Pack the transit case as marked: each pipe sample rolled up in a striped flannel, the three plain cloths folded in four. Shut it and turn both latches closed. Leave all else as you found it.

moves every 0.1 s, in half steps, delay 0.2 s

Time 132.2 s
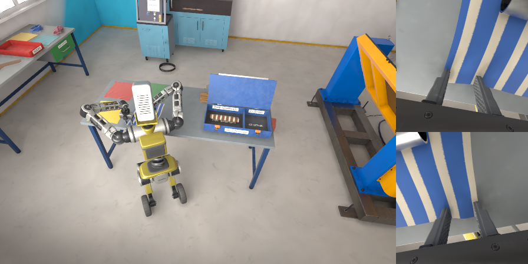C547 R404843585500600500599500485031e462759617 L354843593500600500599500486031e304764547

R496504502 L506504500
R494504500498500499492 L506504500500500500494
R493504502 L507504498
R494506500500500500494 L506504500498500499492
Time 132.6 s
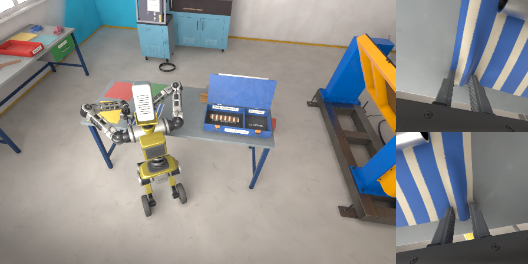C547 R403843585499600500599501485018e461759617 L355843593500600501599500486018e305764547

R494506500 L506504500
R494506500500500500496 L506504500500500500497
R493504502 L507504498
R493504502 L507506498500500500495
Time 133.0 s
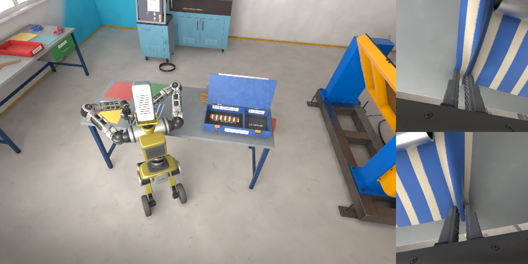C547 R401843586500600500599501485009e460759617 L357843593500600500599500486006e305764548

R493504499 L507506498
R494504500 L507506498
hold
L503504500
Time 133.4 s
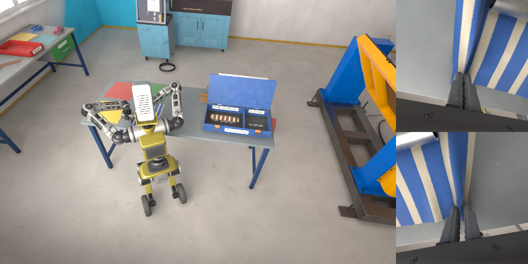C547 R400843586500600500599500485009e459759617 L358843592500600501599500486002e306763549

hold
L500506500
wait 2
R500486506496498499500 L500486503496500499500
R502468513 L501468508494500500500
